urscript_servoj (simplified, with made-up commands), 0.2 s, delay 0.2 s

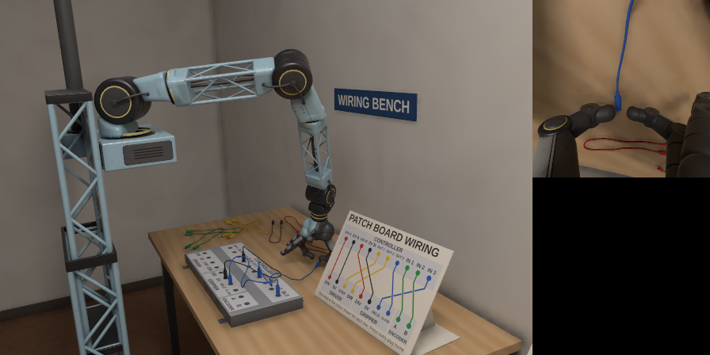R joints 28 80 24 94 -51 16 -101, 677 -39 30, 2 20 -98, -62 77 14, 16, tips 0 -21 158, 30 122 160, 0 18 160, -30 124 157. Torso joints 825. Base. Camera -149 -1488 765, 39 89 -24, 91 -41 -5
servoj([0.4927, 1.3908, 0.4183, 1.6462, -0.8897, 0.2825, -1.7598])
rq_move(228)
set_thumb([0.000, -0.021, 0.158])
set_index([0.030, 0.122, 0.160])
set_middle([0.000, 0.018, 0.160])
set_ring([-0.030, 0.124, 0.157])
set_torso([0.825])
set_base([0.000, 0.000, 0.0000])

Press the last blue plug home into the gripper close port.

servoj([0.4979, 1.3796, 0.4251, 1.6553, -0.8866, 0.2908, -1.7621])
set_index([0.030, 0.122, 0.159])
set_middle([0.000, 0.018, 0.159])
set_base([0.000, 0.000, 0.0002])
